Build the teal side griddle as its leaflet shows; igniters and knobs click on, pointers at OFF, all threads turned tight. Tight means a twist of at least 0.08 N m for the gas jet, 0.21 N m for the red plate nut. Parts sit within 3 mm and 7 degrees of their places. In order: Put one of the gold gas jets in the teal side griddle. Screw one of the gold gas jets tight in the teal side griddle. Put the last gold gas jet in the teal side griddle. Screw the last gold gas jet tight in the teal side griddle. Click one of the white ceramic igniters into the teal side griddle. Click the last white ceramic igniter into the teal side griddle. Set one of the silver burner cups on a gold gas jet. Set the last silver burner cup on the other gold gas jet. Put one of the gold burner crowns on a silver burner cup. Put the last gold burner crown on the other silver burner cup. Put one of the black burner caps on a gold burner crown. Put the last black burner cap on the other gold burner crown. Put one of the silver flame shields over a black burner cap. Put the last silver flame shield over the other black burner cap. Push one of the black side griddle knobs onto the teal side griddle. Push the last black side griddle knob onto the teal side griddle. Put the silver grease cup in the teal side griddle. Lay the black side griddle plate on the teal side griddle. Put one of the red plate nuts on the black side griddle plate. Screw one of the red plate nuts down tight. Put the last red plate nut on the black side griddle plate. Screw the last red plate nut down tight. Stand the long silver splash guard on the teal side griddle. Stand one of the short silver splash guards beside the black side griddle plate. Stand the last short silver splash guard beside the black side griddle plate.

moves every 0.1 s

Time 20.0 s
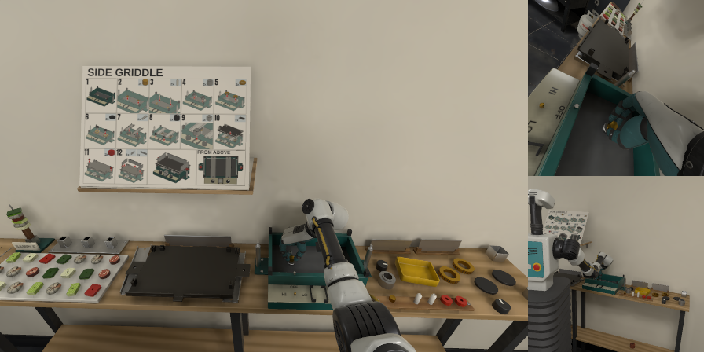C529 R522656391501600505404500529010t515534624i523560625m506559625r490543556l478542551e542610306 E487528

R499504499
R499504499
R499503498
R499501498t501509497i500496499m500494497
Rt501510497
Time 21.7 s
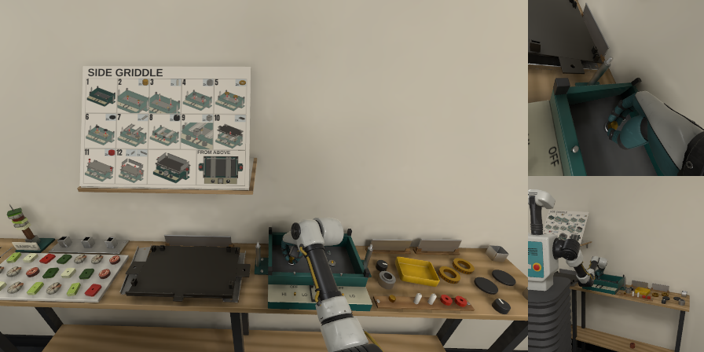C529 R522657391501600504445497584010t514534624i524559625m507559625r490543556l478542551e538622293 E487528

R499498499501524501500t500499500i500501500m500499500
Rt501497500i500502500m500502500
Rt501496500i500505500m500504500
Rt501496500
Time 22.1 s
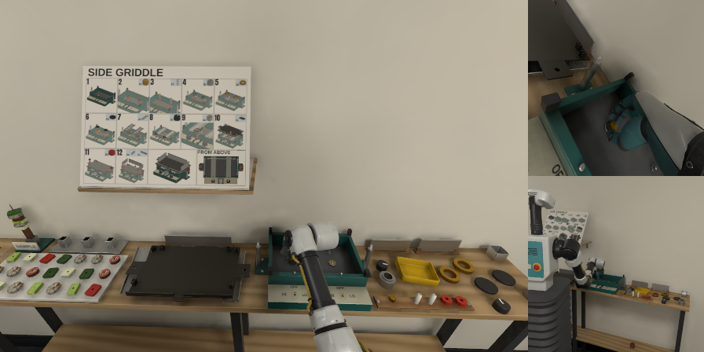C529 R522657391501600504456497590017t515531624i524563625m507563625r490543556l478542551e535625290 E487528

Ri500503500m500504500r500499501l500499501
Rr500499502l500500503
Rt500499500i499501500r500498506l501498505
R498497501502500502500r500499504l500499503
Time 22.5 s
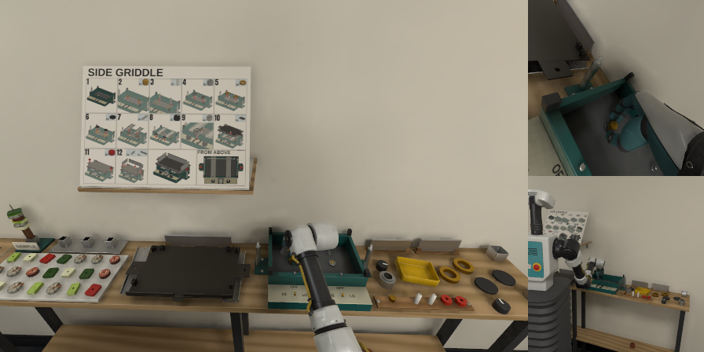C529 R522657391501600505456496590022t515528624i524565625m507566625r490541560l478540555e535625290 E487528

R496496504505500505500r500497504l501498505
R494496505505500505500r500498504l501498503
R491497503r500499503l501499503
R489498503501499501500
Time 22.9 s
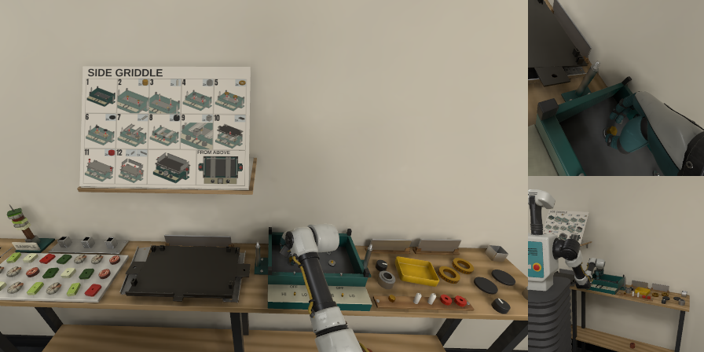C529 R519657393496599509456490589027t514523625i524565625m507566625r490539564l479539559e535625290 E487528

R489498504t501505500r500501501
R491498506t502507499r500501501
R494498507500499500500t501509499
R498499508t500511498
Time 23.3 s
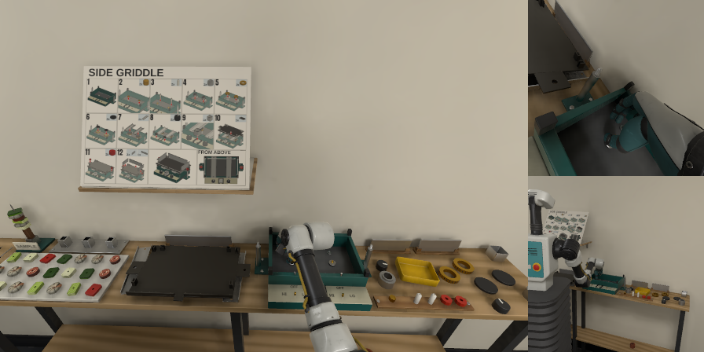C529 R517657395495599509455490589025t517525625i524565625m507566625r490540565l479539559e534624292 E487528

R501498509t498509498
R504498507501499500500t497507499
R507498504500498500500t496502500
R508498501
